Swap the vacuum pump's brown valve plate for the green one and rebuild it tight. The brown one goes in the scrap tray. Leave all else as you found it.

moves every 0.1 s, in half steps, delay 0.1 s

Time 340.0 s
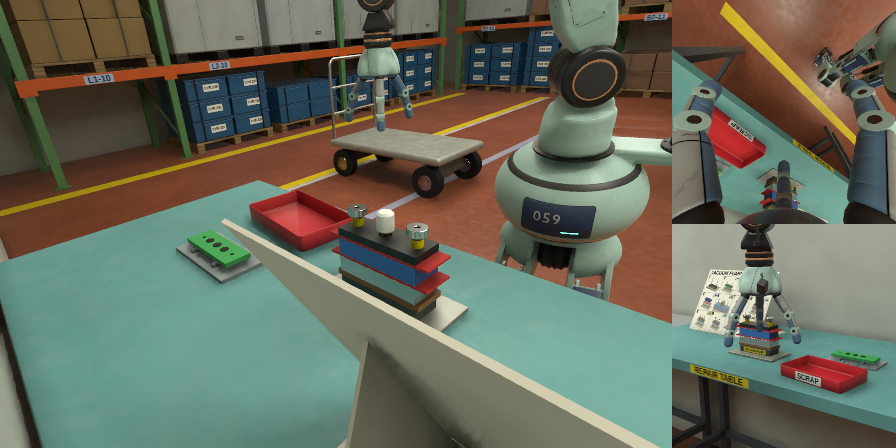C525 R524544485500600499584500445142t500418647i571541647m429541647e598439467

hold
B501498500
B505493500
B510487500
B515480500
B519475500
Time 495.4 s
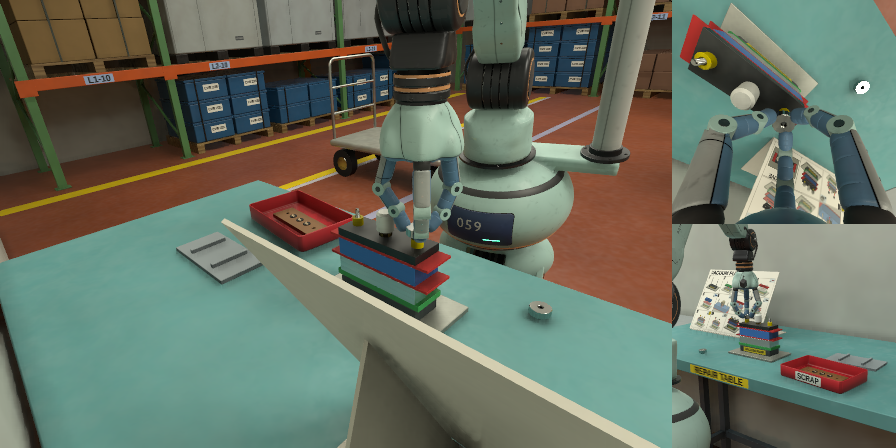C525 R524554361500600500565500424020t500482645i516508645m486511645e560448428

R498498500500612500500
R500498500500612500500t500526484i465484473m530477473
R500498500500610500500
R500498500500612500500
R498498502500612502500
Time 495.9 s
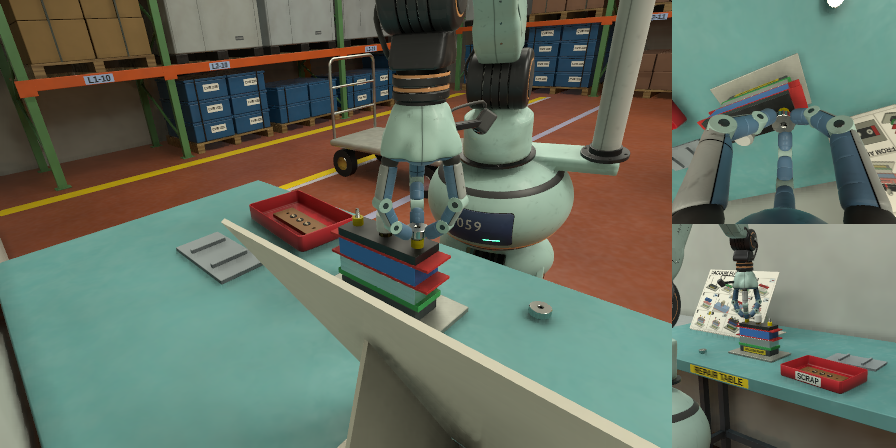C525 R524554361500600500466500406020t500482645i515508645m485510645e560448428

R498498502498610502500
R500498502498610500500
R500498502500612500500
R500498502500612500500
R500498502500610500500
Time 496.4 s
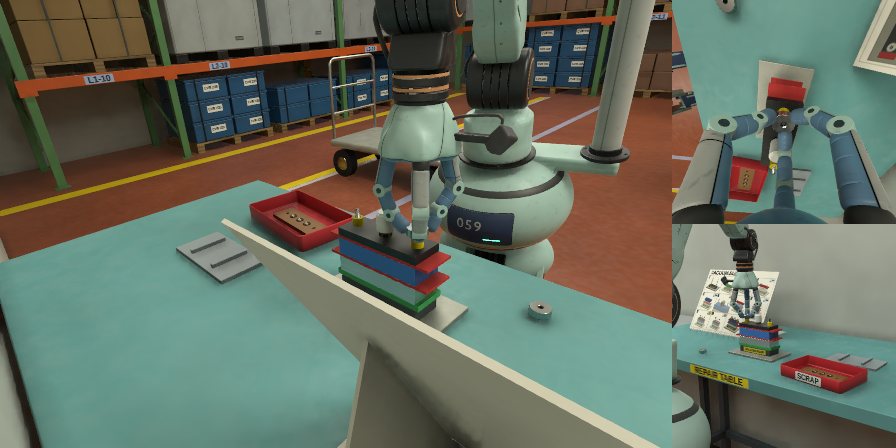C525 R523554361500600500402500482020t500482645i515508645m485510645e560448428

R500498502500606500500i466484473m530476473
R500498502500598502500
R500498502500586502500
R502498502498578500500
R502498500498564500500
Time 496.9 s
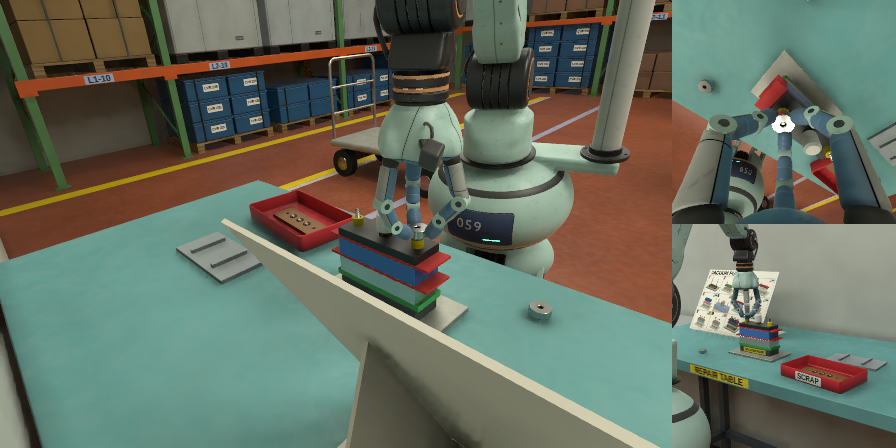C525 R523554361500600500430500572020t500482645i515508645m485510645e560448428

R502498500500552500500
R502498500500532500500
R500498500500512500500
hold
Ri465485473m530475473
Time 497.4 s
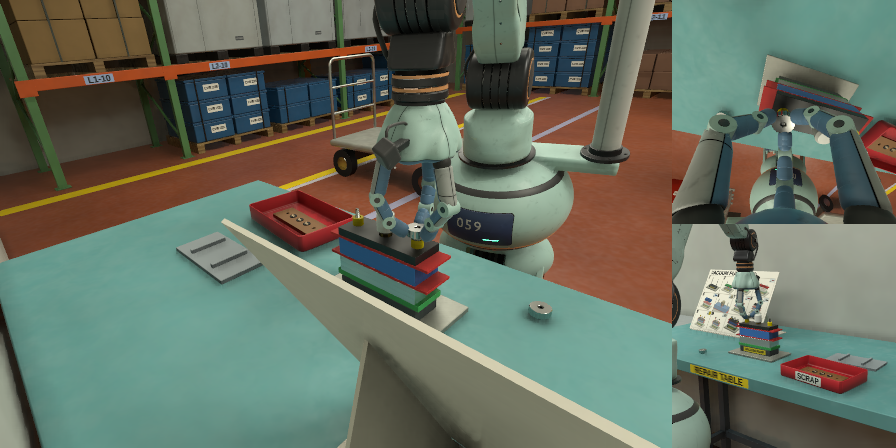C525 R523554361500600500450500587020t500482645i515508645m485510645e560448428

R502498500
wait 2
R502496500t500514493i480492489m517487489
R502494500t500499500i499500500m501500500
R502494500t500498500i502501500m498501500
R500492500
hold
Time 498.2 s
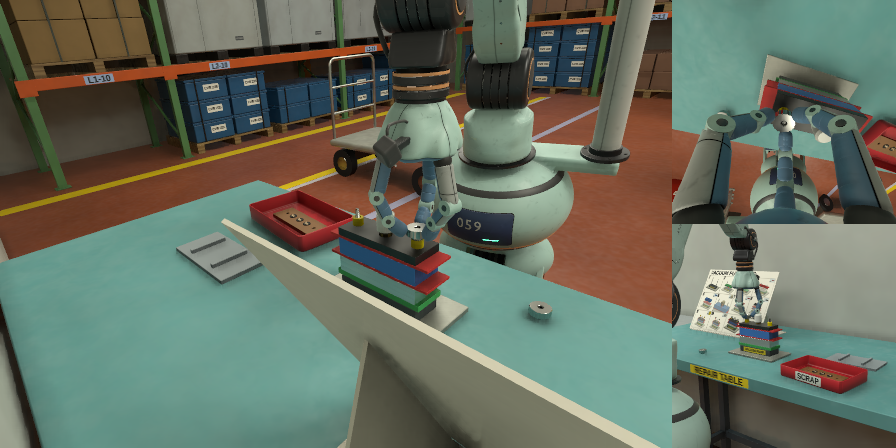C525 R524553361500600500450500587025t500479645i518510646m483512646e560448428

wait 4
R500502500
hold
hold
Ri499500500
hold
Rm501499500
R500492500
R500478500
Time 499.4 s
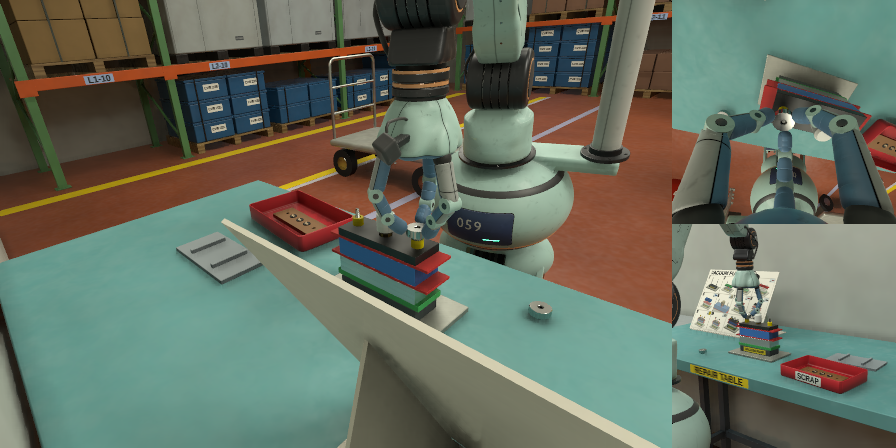C525 R523552361500600500450500587024t500479645i517509645m483511645e560448429

R508466499500486500500i501501500m499500500
R520460499500458500500t500498501i503502501m497501501
R532470496500434500500t500496501i504503501m495502501
R542486495502416500500t500496501i504502501
R546498494502406500500t500496501i504502501m496501501
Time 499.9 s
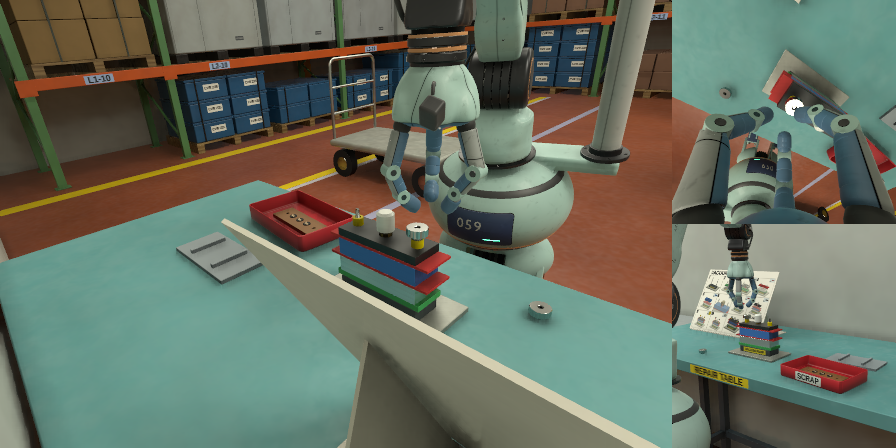C525 R530545361500600500417500556031t500476646i520512646m479512646e564445432

R546500494502402498500
R544502496500404498500t500498500m498501500
R544504496500406500500i501501500
R546506496500404500500t500498500i502501500m498501500
R546510494502404498500
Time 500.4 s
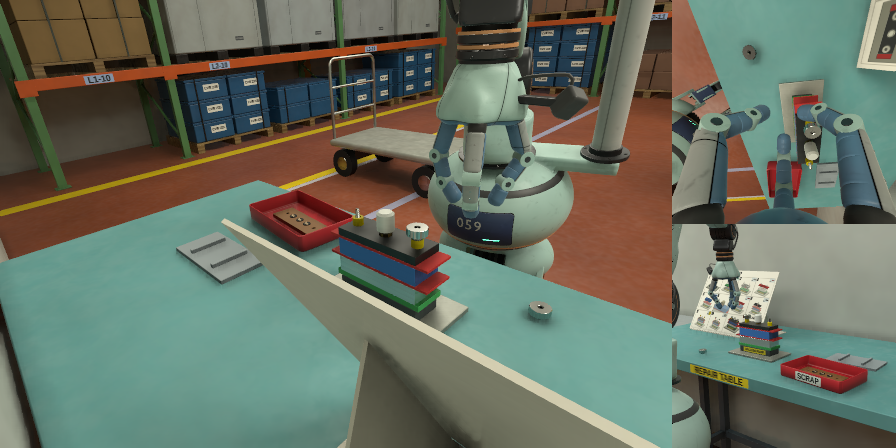C525 R542546360499600500405499468038t500473646i523513647m477513646e568443433

R544514495502406498500t500498500i502501500m498501500
R546520494500404500500m499501500
R546524496500404500500t500498500i501501500m499501500
R546532496500404498500t500499500i501501500m499501500
R544546496502406498500t500499500i502501500m498501500
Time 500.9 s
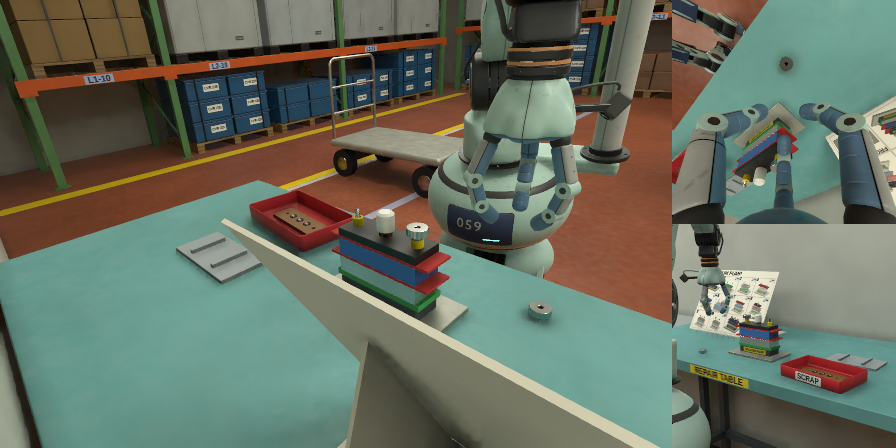C525 R556553358500600500475500403043t500470646i525515647m475515647e571443431

R542560495502408500500t500499500i501501500
R536574496500422500500
R528584497500444498500
R516576500500466498500i501500500
R506556499498484500500
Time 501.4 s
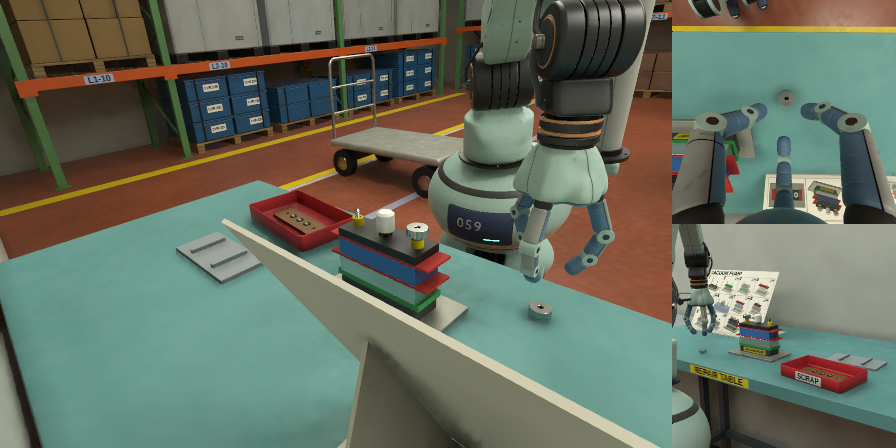C525 R563571358500600501528500404045t500469646i526515647m473515647e571450421

R502530500
R502512502500498500500
R500502500
hold
R500500500
